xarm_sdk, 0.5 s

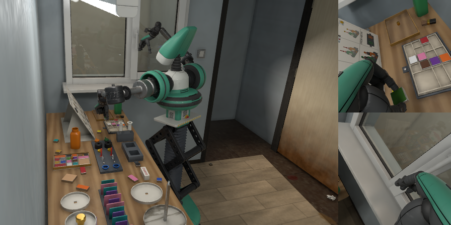R 500 -201 522, 0 0 -100, 100 -1 0, 96, tips 15 -12 123, 21 106 124, 4 106 125, -13 107 122, -28 104 102. L 362 289 136, -17 -15 -97, -94 32 12, 14, tips 16 -26 124, 15 -63 126, 7 -45 62, -10 -43 56, -22 -42 51. Base. Camera -1104 1510 933, 57 -74 -36, -77 -63 9
right.set_servo_cartesian([500.3, -201.5, 522.3, -179.9, 0.1, 89.5])
right.set_gripper_position(850)
right.move_thumb(15.0, -12.1, 123.1)
right.move_index(21.1, 105.7, 124.2)
right.move_middle(4.0, 106.3, 125.3)
right.move_ring(-12.5, 106.7, 121.6)
right.move_little(-28.1, 104.4, 102.2)
left.set_servo_cartesian([361.5, 289.5, 136.2, 173.0, -11.0, -107.2])
left.set_gripper_position(122)
left.move_thumb(16.1, -25.6, 124.3)
left.move_index(15.1, -63.5, 125.7)
left.move_middle(6.9, -45.3, 62.3)
left.move_ring(-9.9, -43.0, 55.7)
left.move_little(-21.7, -41.7, 51.3)
base.move(0.0, 0.0, 0.0)

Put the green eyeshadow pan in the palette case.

right.set_servo_cartesian([500.6, -201.9, 522.2, -179.9, 0.0, 89.5])
right.move_thumb(14.9, -12.0, 123.1)
left.set_servo_cartesian([411.7, 158.2, 85.0, 168.2, -13.5, -114.0])
left.set_gripper_position(0)
left.move_thumb(16.1, -37.6, 121.3)
left.move_index(17.1, -51.0, 122.2)
left.move_ring(-10.1, -43.3, 55.5)
left.move_little(-21.3, -41.7, 51.3)
base.move(-0.1, 0.0, 0.0)
